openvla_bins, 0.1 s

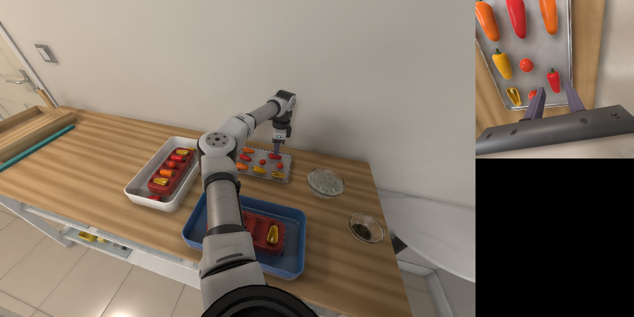R 167 -41 824, 0 73 68, 18 -67 72, 37. Base. Head 16 43. Camera 561, 0 -73 -68

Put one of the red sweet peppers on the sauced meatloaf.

128 133 133 128 128 128 80 128 128 128 128 128
